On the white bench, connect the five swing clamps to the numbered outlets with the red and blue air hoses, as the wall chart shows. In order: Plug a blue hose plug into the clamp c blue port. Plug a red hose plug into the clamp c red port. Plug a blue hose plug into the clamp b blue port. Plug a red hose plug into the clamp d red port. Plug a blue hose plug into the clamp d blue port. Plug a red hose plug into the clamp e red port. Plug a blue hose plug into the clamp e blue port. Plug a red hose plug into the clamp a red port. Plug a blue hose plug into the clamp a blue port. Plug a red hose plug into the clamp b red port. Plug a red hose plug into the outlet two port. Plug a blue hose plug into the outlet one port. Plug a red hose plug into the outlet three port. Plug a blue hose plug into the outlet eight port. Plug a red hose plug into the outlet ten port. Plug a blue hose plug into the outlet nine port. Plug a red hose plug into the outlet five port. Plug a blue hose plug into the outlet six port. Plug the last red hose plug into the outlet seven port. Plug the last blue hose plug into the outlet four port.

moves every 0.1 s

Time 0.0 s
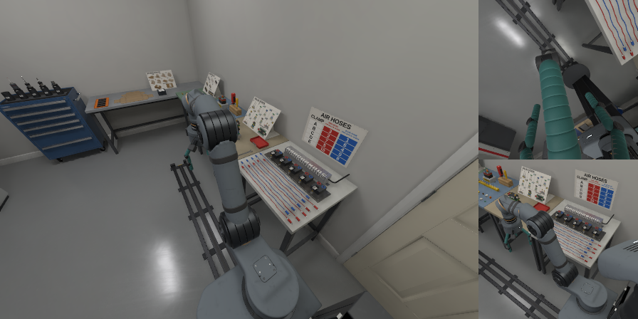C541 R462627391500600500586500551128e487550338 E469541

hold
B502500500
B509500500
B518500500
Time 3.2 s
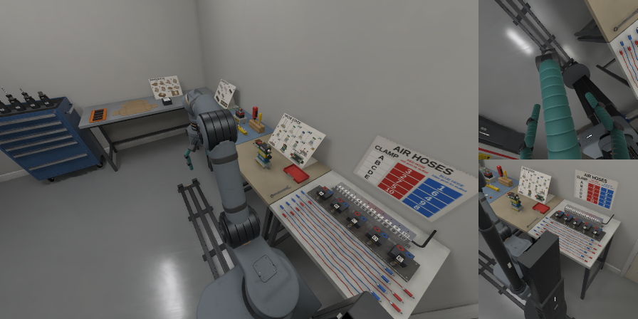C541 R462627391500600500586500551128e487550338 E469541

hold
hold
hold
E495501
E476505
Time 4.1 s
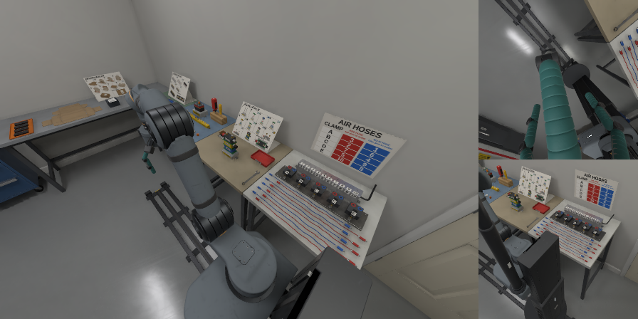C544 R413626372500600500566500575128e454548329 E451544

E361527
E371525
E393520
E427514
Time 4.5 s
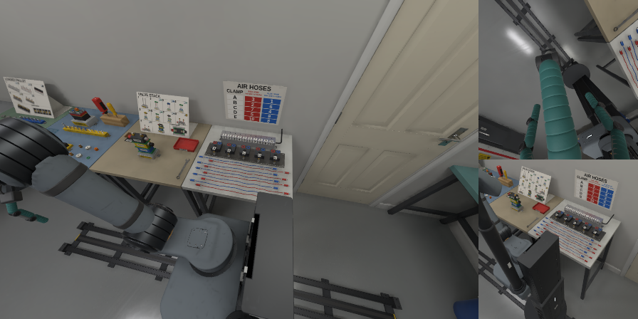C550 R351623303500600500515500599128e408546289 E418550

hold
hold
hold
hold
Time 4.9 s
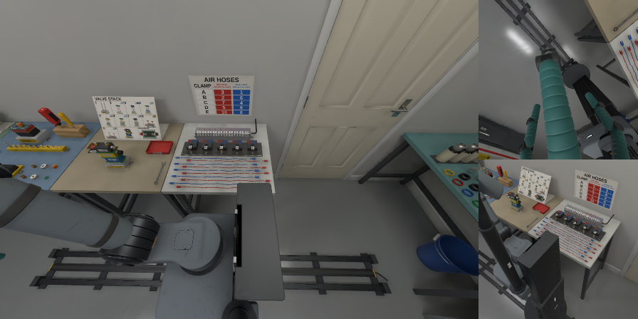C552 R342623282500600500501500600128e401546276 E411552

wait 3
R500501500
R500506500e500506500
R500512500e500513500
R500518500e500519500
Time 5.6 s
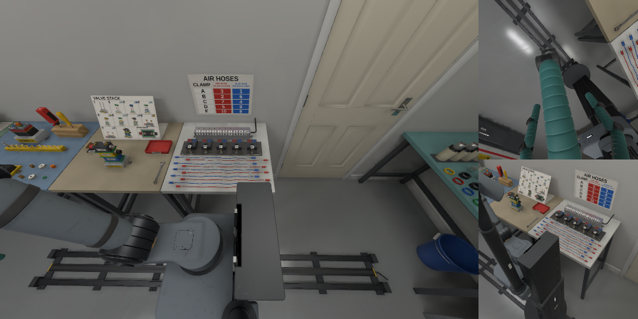C552 R342623282500600500501500600128e401546276 E411552

R500523500e500521500
R500528500e500522500
R500525500e500521500
R500520500e500520500
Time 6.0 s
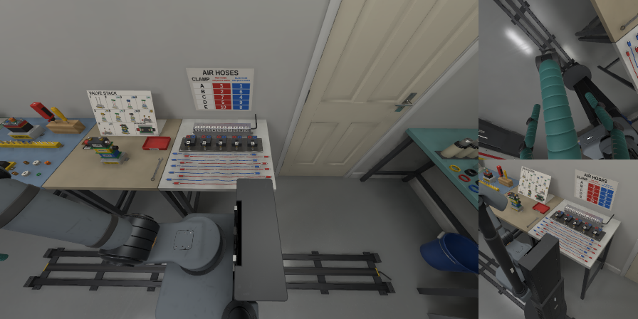C552 R342625283500600500502500600128e401546276 E411552

R500519500e500520500
R500520500e500521500
R500521500e500521500
R500520500e500521500
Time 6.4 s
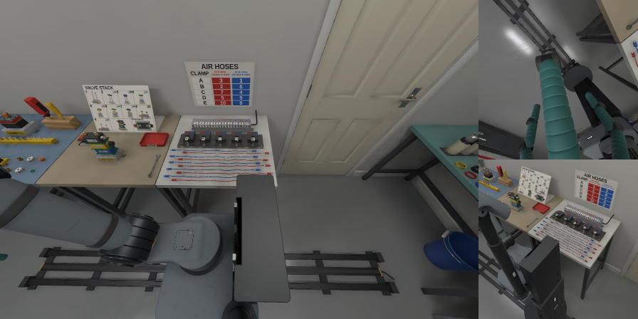C552 R342625283500600500501500600128e401546276 E411552

R500521500e500521500
R500520500e500521500
R500521500e500521500
R500521500e500521500
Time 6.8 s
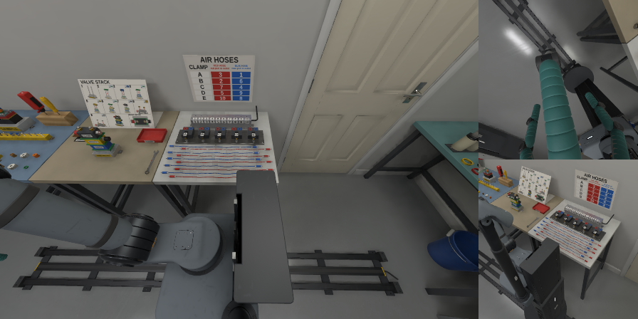C552 R342625283500600500501500600128e401546276 E411552

R500521500e500521500
R500518500e500521500
R500513500e500519500
R500506500e500511500
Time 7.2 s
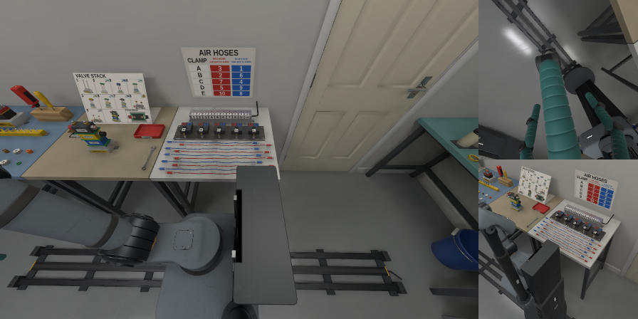C552 R342623282500600500501500600128e401546276 E411552

hold
hold
R500501500
hold
R500501500500500500460
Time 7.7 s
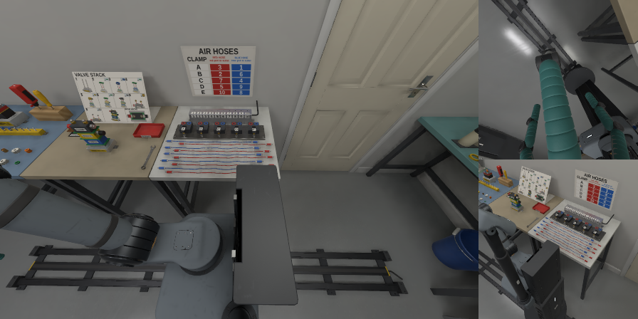C552 R342623282500600500501500600128e401546276 E411552

R501500507500501500460
R501500518500504500460
R501500529501510501460
R502501535501518503460
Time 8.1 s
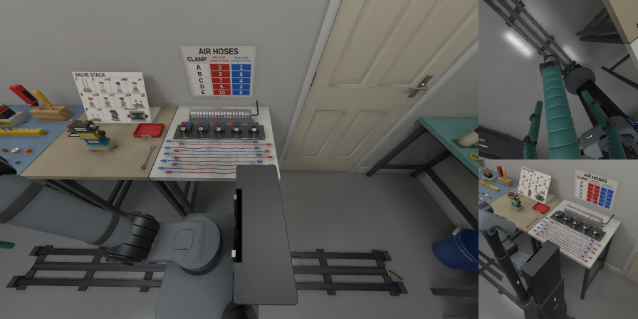C552 R343623289499600501509499600109e401546279 E411552

R504500537502525504460
R505500537503529504460
R505500537503531504460
R506500537502531504460
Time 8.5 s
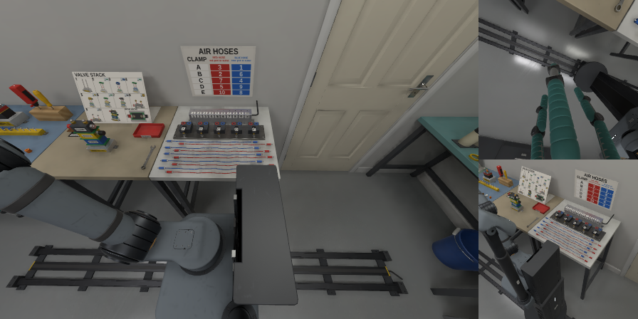C552 R344623306494600505549498587073e404545284 E411552

R507500538503531504460
R507501538503530504460
R507501536503530504467
R509501536503531504500
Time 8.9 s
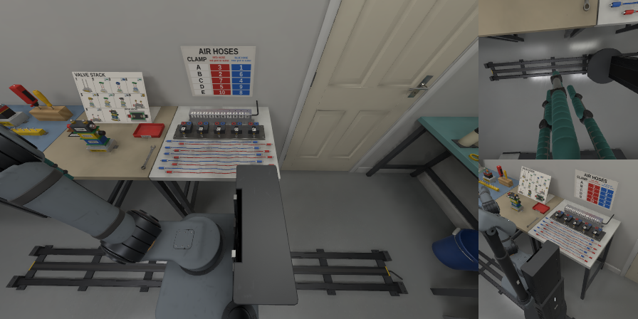C552 R348623322492599511583500556036e406544288 E411552

R510500536503531504500
R511500536503530504500
R512500536503530504500
R514500536503531504500
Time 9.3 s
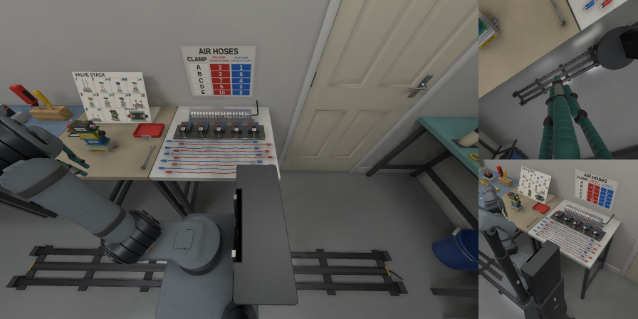C552 R353623338493598518599504512022e407545292 E411552

R515500535503531504500
R516501534503531504500
R518501534502530504500
R519500533500529504500
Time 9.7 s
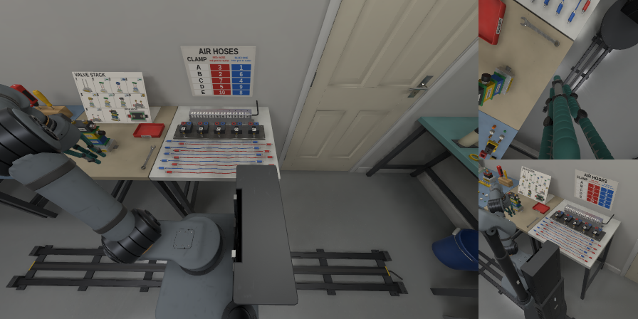C552 R360624353497597524594511466022e407547297 E411552

R521500534494527506500
R522500535488525510500
R523500535484523513500
R524500534483522514500
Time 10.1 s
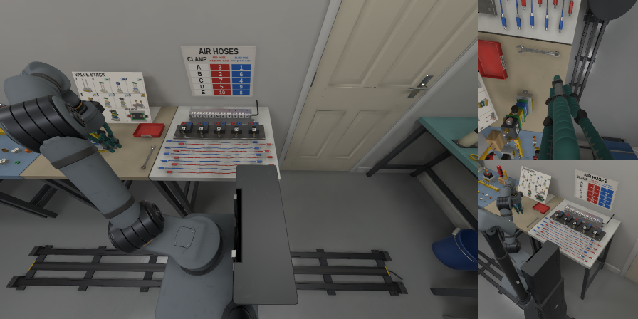C552 R369624368491599510571513431022e411549313 E411552

R525500533483522513500
R526500533483523513500
R528501532483523514500
R529502531483522514500
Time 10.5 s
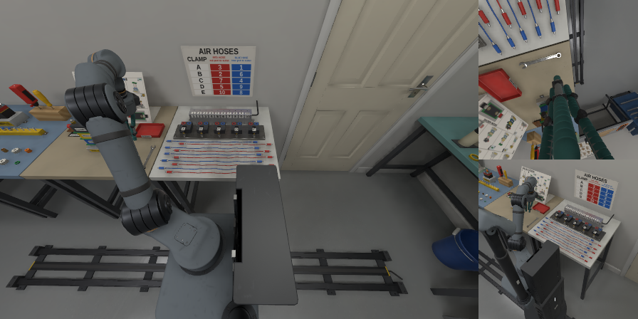C552 R381624382472595491542503409022e422553333 E411552

R530502530483522513500
R531503529483523513500
R531505528483523513500
R531507528483523513500
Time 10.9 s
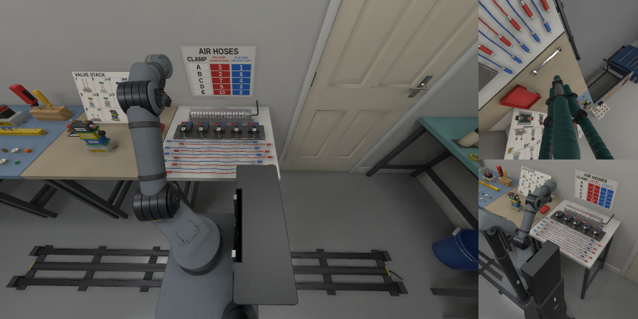C552 R394625395449584481510483402022e437560350 E411552

R532512532485520512500
R533519537488517511500
R528523536492511507500
R520525531497505503500
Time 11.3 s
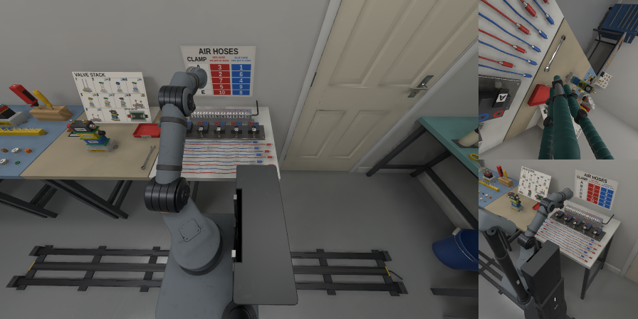C552 R408632410432571480490465407022e452572366 E411552

R511522522
R505518515
R502511508
hold
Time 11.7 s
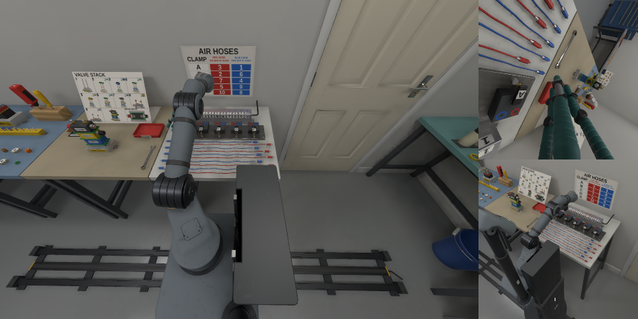C552 R411640417431570481489464407022e456580373 E411552

hold
hold
R499507504
R498514508500501499500
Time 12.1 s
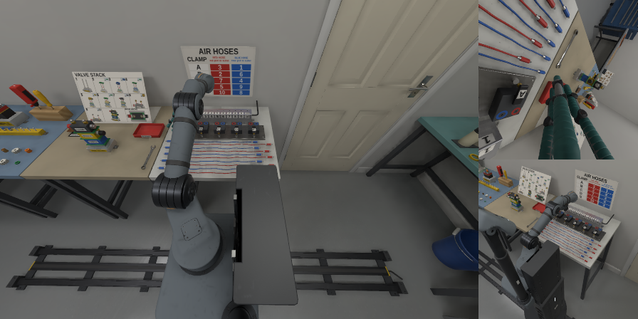C552 R411641418431570481489465407022e456581373 E411552

R497520511500502499500
R497522512
R498519511501501500500
R499514508
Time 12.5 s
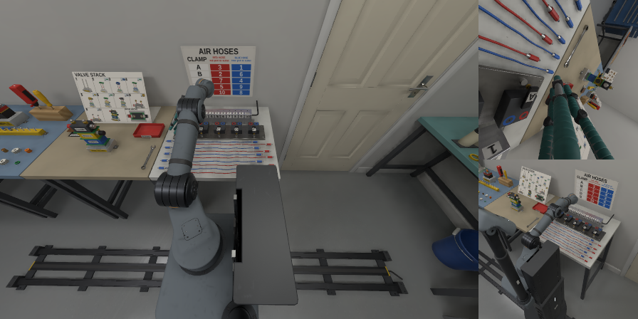C552 R410650422432571482487465407022e456588377 E411552

R499507504
R499502501500501500500
hold
hold
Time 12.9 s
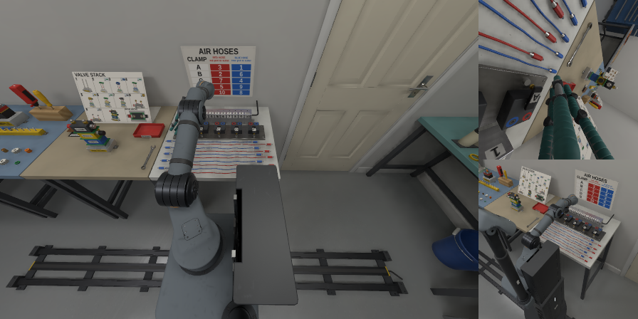C552 R410652423432571483486465407022e456590378 E411552

R494509496501508500500
R487518491501515500500
R483521487501517500500
R485520489500517500500
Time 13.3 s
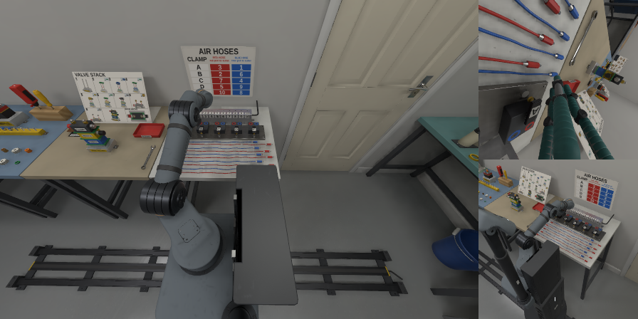C552 R406658420429570496471466411022e451585369 E411552

R486518495500511499500
R485516498
R489513500
R495508501
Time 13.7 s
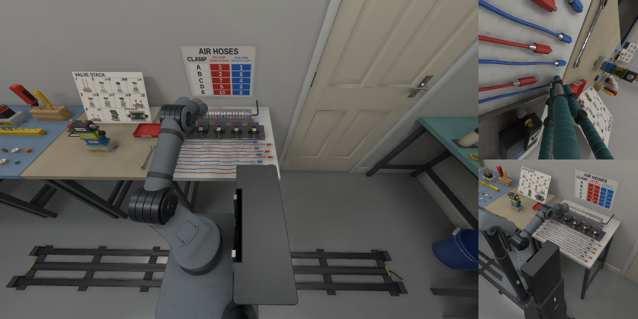C552 R400665419430571503462466414022e446586364 E411552

R499503500
R500501498
R500501497
R500500497
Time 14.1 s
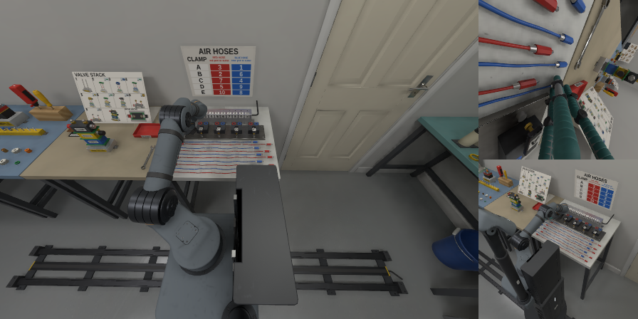C552 R399666418430571503462466414022e445587364 E411552

R500500497
R500500498
R500500499
hold
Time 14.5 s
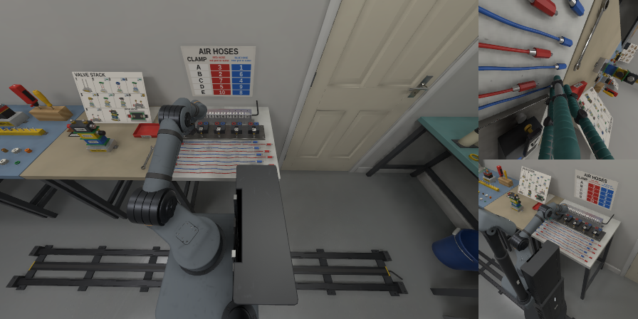C552 R399666417430571503462466414022e445586363 E411552

R500500501
R500501502
R500500502
hold
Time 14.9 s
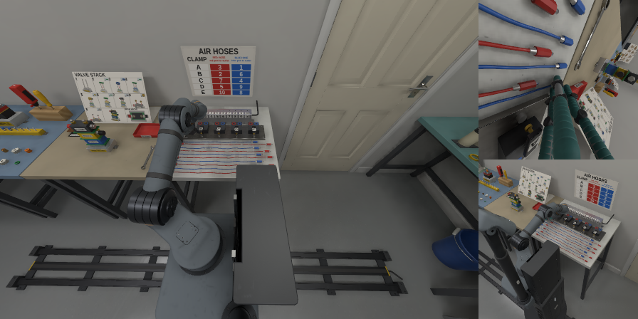C552 R399666418430571503462466414022e445586363 E411552

R500501500
R500504500
hold
hold
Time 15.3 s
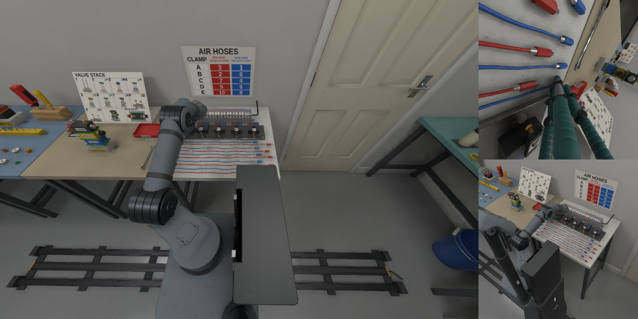C552 R399666418429571503462466414021e445587364 E411552

R500503501500500500479
hold
hold
hold
